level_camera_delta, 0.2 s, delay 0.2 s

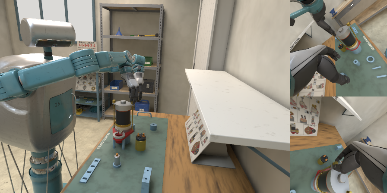R -47 290 856, 1 100 0, 38 -1 -93, 3, tips 13 33 124, 16 58 125, 7 45 63. L -32 319 1041, 0 100 0, -19 0 98, 71, tips 16 -4 124, 24 -90 125, 7 -90 125. Base. Camera 1327, 1 30 96, 100 -4 0

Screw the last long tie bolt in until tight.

R500500500500501501502t501498499i500502500m500499501 L500500500t500500500i500500500m500499500 B500500500
